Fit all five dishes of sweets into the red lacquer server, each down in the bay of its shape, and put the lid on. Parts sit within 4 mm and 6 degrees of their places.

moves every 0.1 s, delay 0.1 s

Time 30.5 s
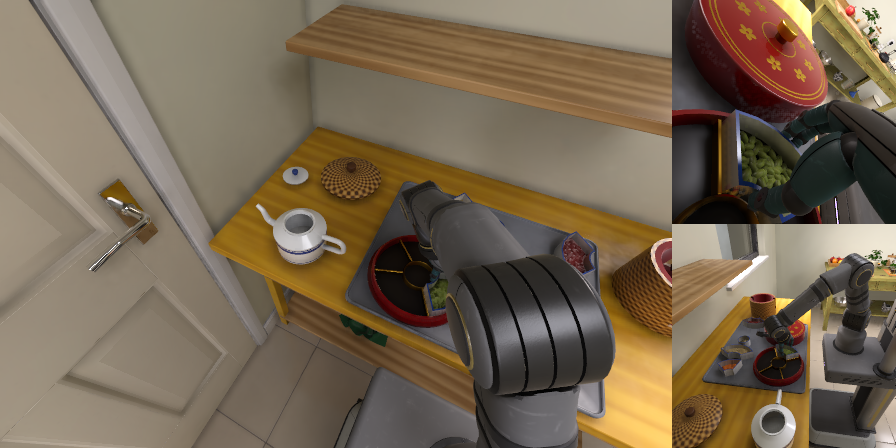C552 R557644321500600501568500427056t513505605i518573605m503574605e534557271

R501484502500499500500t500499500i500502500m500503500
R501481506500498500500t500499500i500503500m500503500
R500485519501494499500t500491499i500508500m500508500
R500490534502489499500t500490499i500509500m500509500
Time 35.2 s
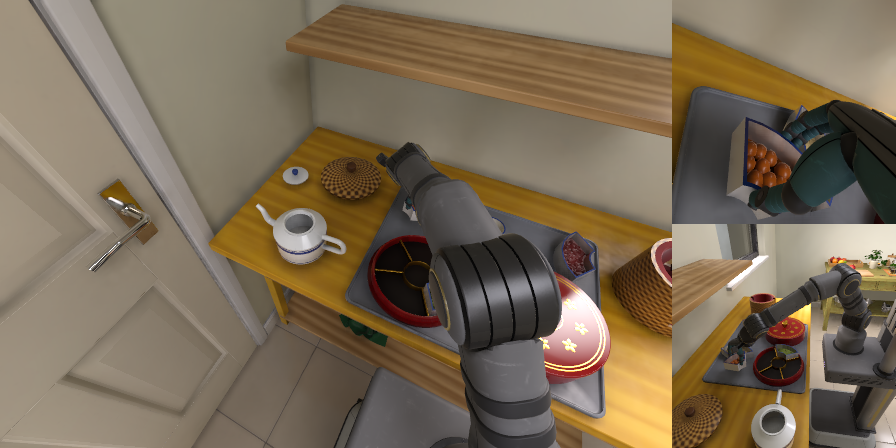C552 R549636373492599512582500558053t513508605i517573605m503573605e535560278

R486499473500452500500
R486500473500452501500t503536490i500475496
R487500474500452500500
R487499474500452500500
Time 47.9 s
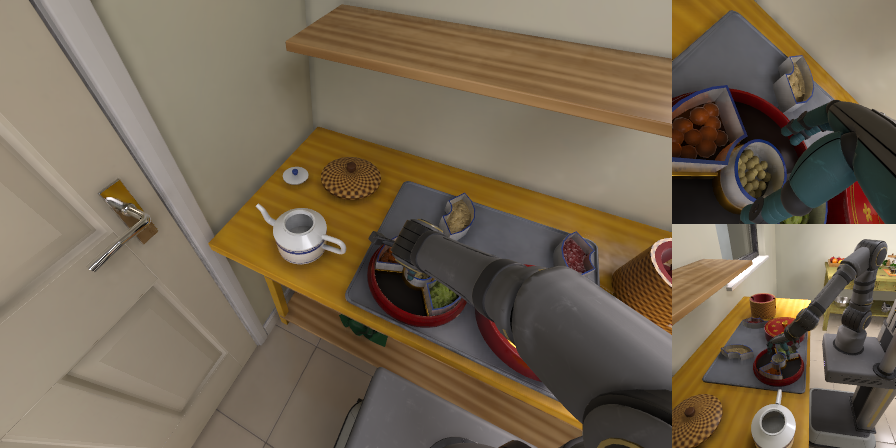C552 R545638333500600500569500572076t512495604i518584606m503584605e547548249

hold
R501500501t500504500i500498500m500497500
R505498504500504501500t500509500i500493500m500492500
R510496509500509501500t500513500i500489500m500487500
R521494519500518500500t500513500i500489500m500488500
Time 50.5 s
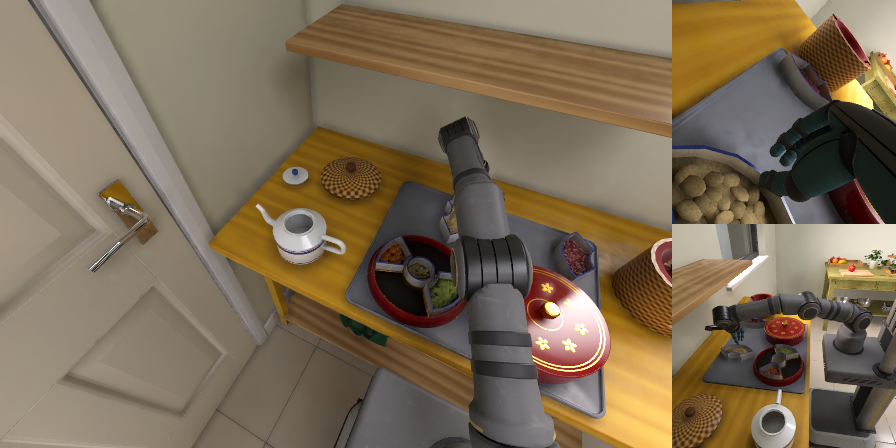C552 R586640370500600500589500455016t513525605i518553606m503554605e551590302

R501517500
R501517499
R501514499
hold
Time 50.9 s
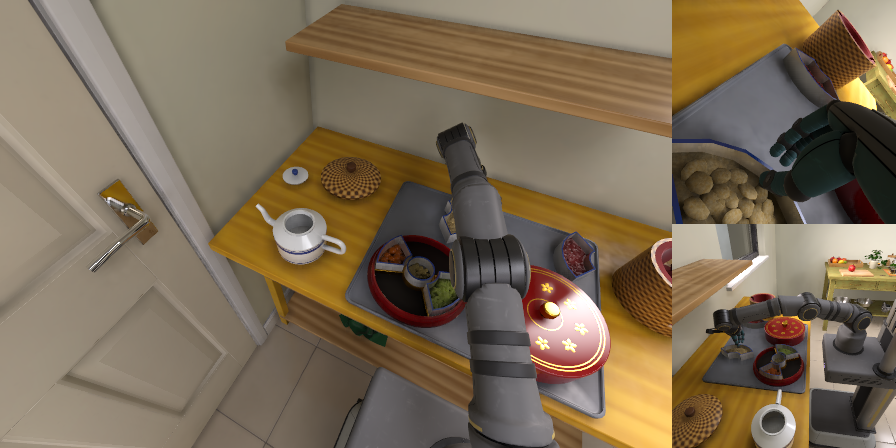C552 R586645370500600500589500455016t513525605i518553606m503554605e551591302

hold
hold
hold
hold
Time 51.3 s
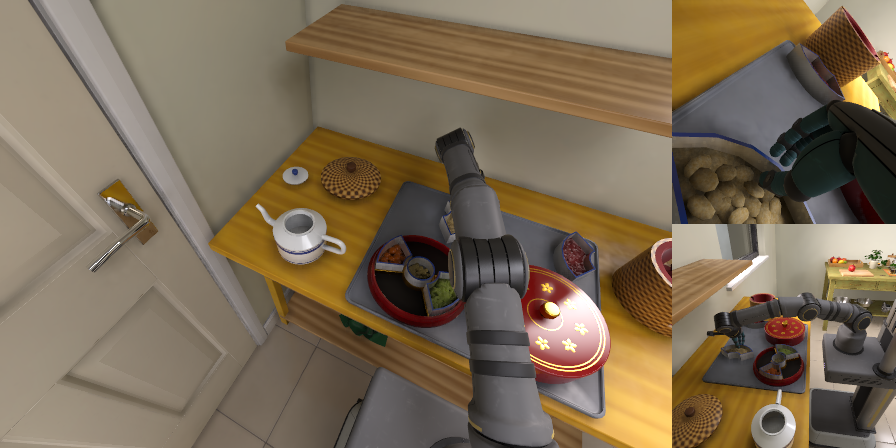C552 R586646370500600500589500455016t513525605i518553606m503554605e551591302

R501500500t500506500i500494500m500495500
hold
Rt500506500i500493500m500495500
Rt500506500i500493500m500495500
R500500499t500505500i500494500m500495500
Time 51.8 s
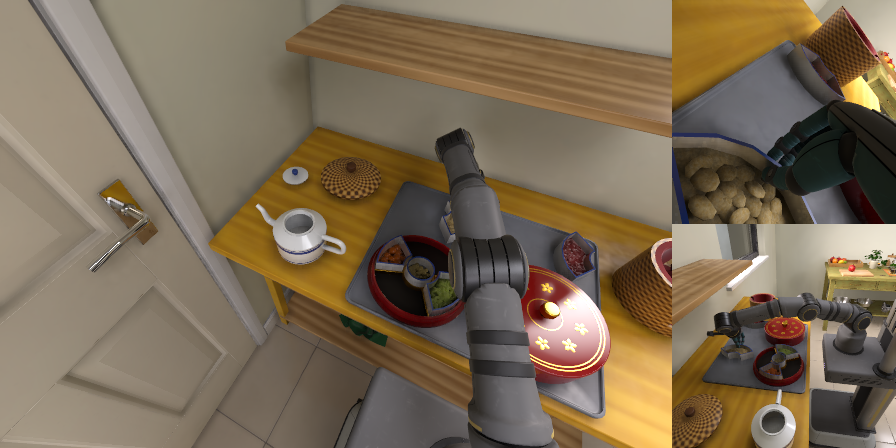C552 R586646370500600500589500455004t513531605i518546606m503548606e551591302

Rt500500499i500495499m500494500
Rt500507498i500494498m500498499
Rt502520491i498486494m500495497
R501495499500499500500t504532483i498479489m501492494
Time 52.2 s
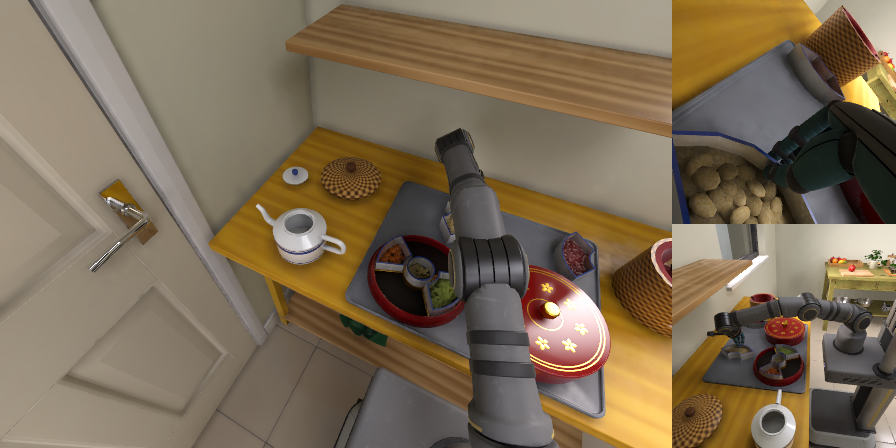C552 R586647370500600500589500455000t512534604i515543606m503544605e551591302

R501488496500497500500t505534479i498476486m501490494
R502475488501491501500t506533480i501475486
R501464478501484502500i499476486
R499457466501474503500t506533480i498477487e494422449
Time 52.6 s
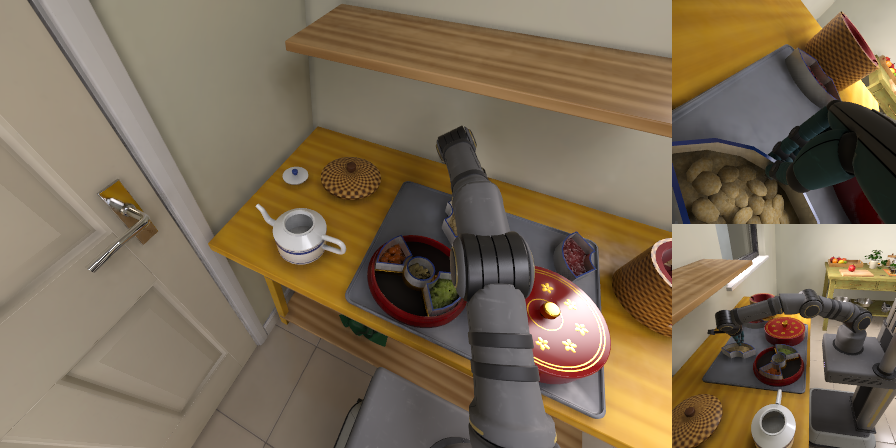C552 R586641368499600500592501461000t512534604i518542605m505544604e549582298

R496458458501466504500
R490468456501459505500
R485480459500456505500
R479490466499455506500
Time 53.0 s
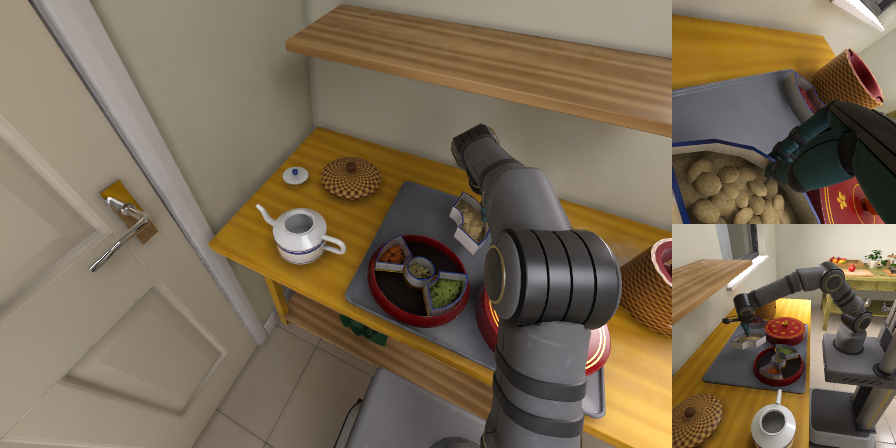C552 R584631356495600501600505498000t512534604i517542605m505544604e549560279

R473496475498454505500
R467500484498455505500
R462502492498455505500
R459503500497457505500
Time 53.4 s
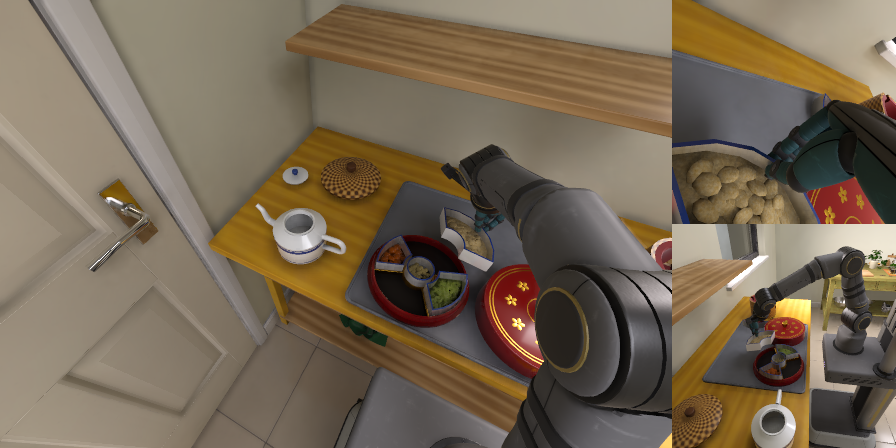C552 R575630350491599495589510544000t512534604i517542605m505544604e549552265

R458503506497461504500
R464502509498468503500
R473501508498477503500t507533480
R484500506499486502500
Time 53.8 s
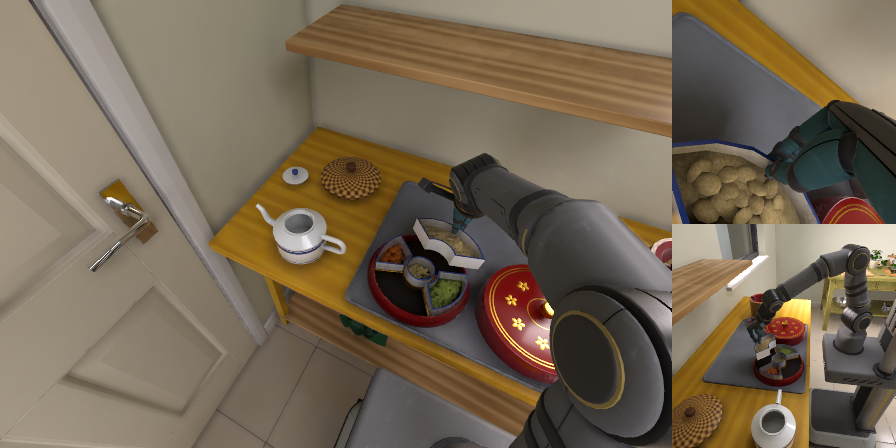C552 R563631351491599489567514573000t512534604i517542605m505544604e549551263

hold
hold
hold
hold
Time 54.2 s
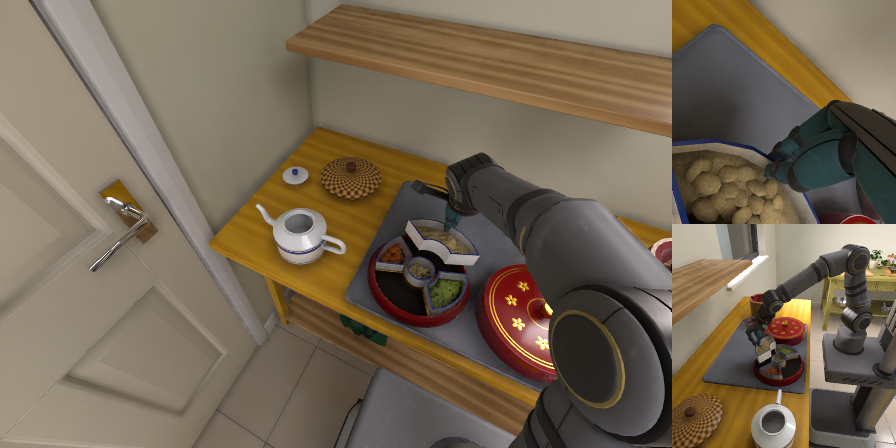C552 R561631352490599488562515577000t512534604i517542605m505544604e549551263

hold
R500500499500503499500
R500500499501505497500
R499502498502507496500
R499504499503507495500
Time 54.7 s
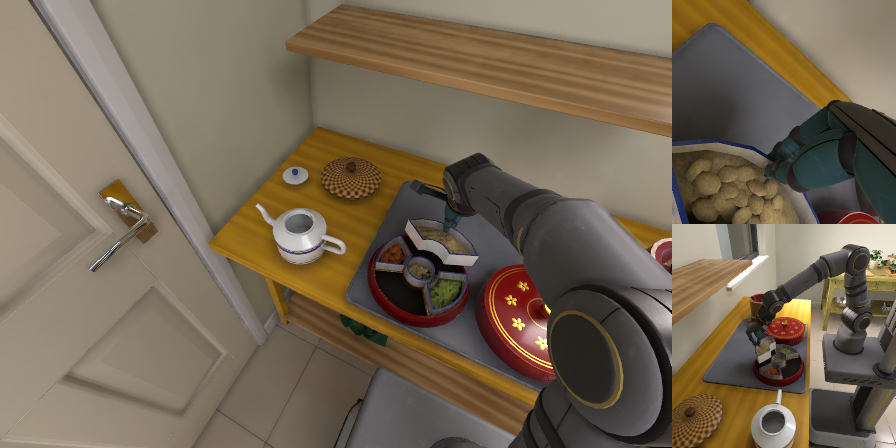C552 R561632352492599489566513574000t512534604i517542605m505544604e549551263

R500510499t508534480m499490494
R500516499
R500521500
R500523500m497488493
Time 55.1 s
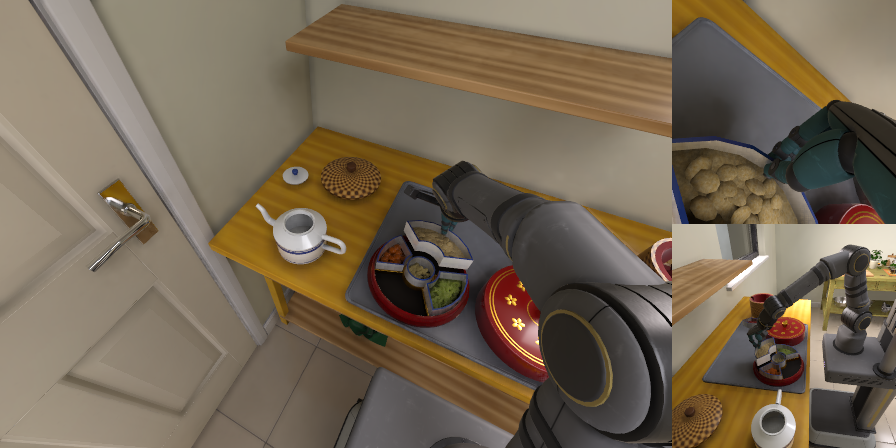C552 R561635352495600492569510572000t514534604i518542605m507544604e548552265

R501520500
R502516501
R502513501m499491495
R501512500
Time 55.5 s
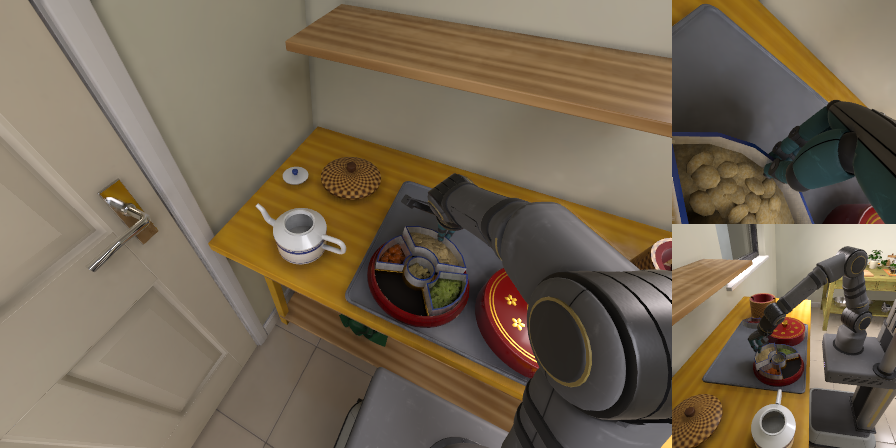C552 R561642352495600492569510572000t513534604i517543605m504544605e547553267

R501512500
R500510499
hold
R500503499
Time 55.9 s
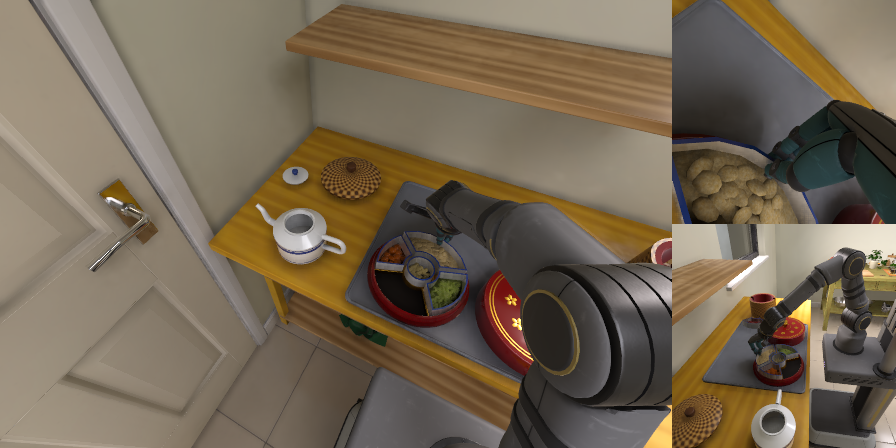C552 R561645352495600492569510572000t513534604i517543606m504544605e547554269

hold
hold
Rt506527486i498482491m500494496
R501500500t502510497i500494498m500498499
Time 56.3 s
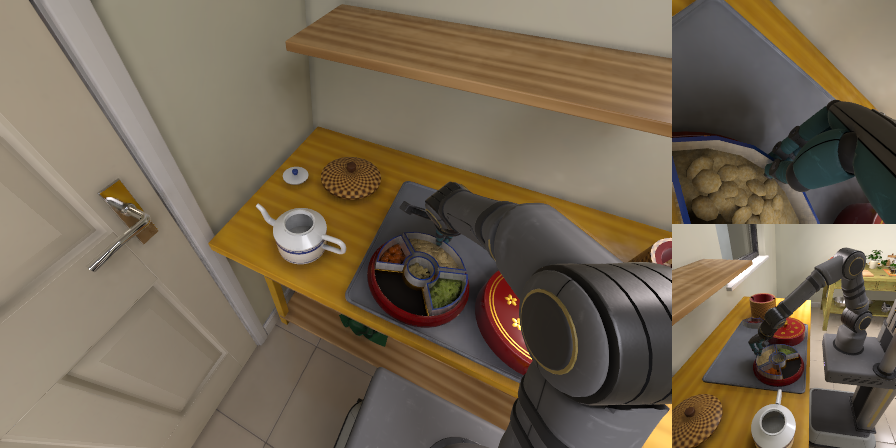C552 R561645352495600492569510572000t513534604i518543606m504544604e547554269

R501499500t500499500i500501500m500501500
R501498501t500499500m500501500
R501494501t500499499i500502499m500502500
R501489500t500499499i500502499m500503500
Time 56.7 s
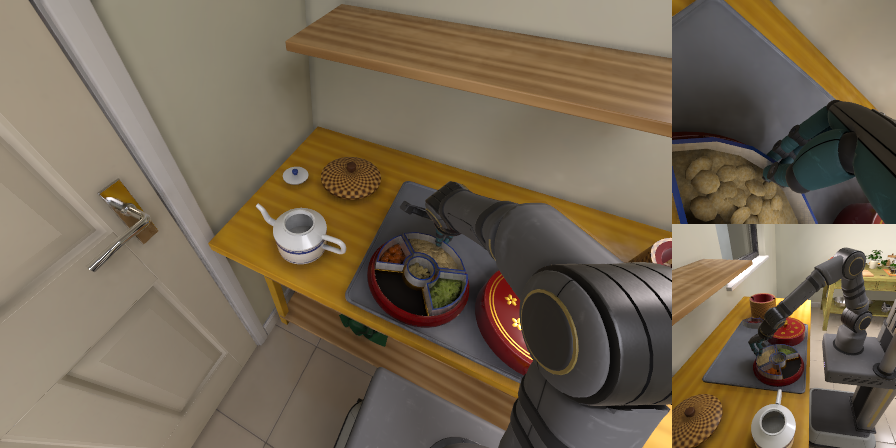C552 R561644352495599491569510572001t512531605i518544606m503546605e547554269

R501483500t500496499i500508500m500506500
R503480499500499500500t500492500i499510500m500507500
R509484499500494499500t500494500i500507500
R518489499500487499500m500503501
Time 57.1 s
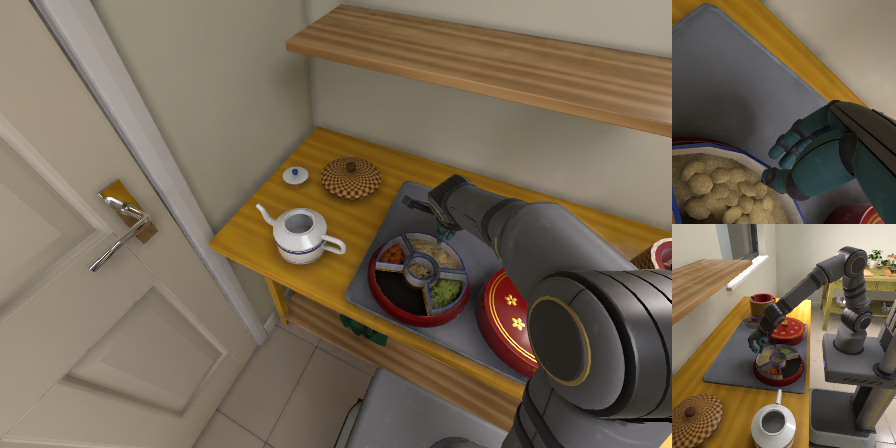C552 R561639352495600492568510573015t512525604i517553605m503552605e548552266

R530495498500476498500
R542498497500467498500
R550499496501460497500
R555499496501457496500
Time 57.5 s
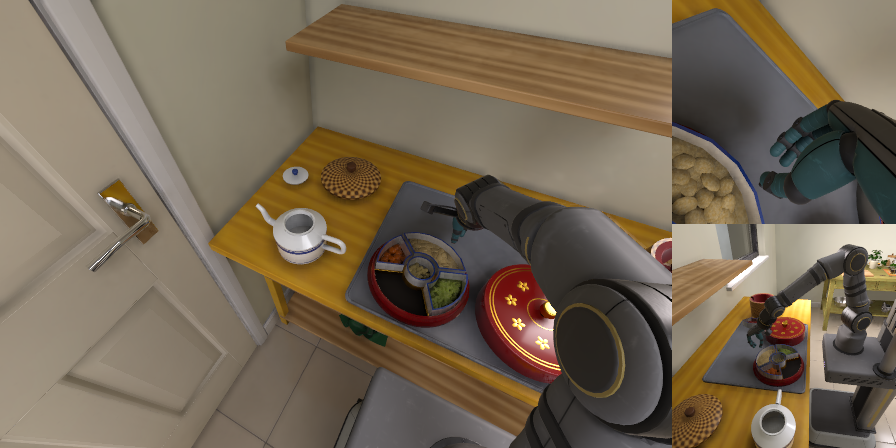C552 R573638351500600490540509591016t512525604i518553605m503554605e553551263

R558499496502455496500
R559499496503454496500
R561499496504453497500
R562498496505452497500
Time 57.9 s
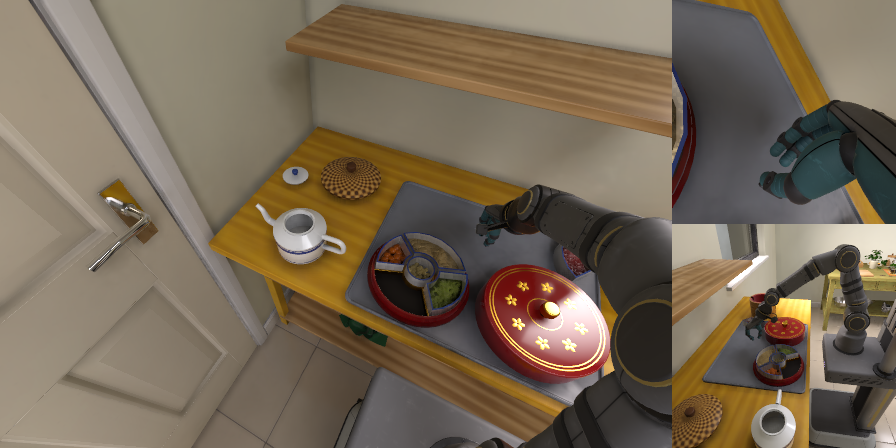C552 R590639350507599493494507600016t512525604i518553605m503553605e565553262

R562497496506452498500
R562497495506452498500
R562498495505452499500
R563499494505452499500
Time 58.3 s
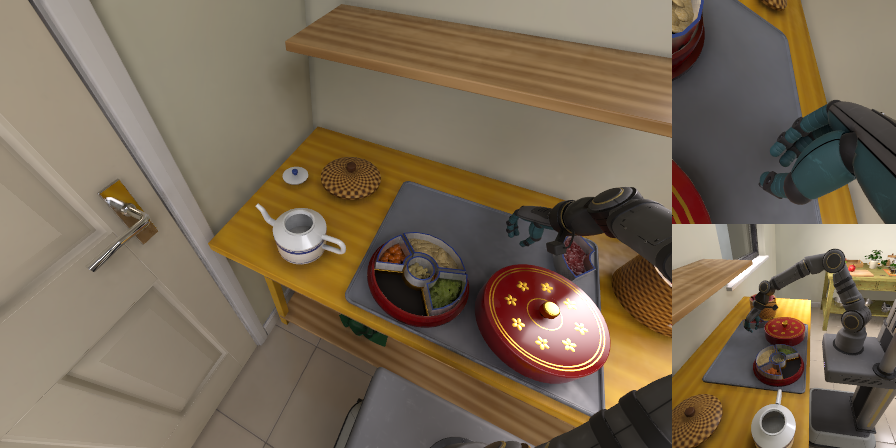C552 R608638350510599503447503585016t512525604i518553605m503553605e583562263

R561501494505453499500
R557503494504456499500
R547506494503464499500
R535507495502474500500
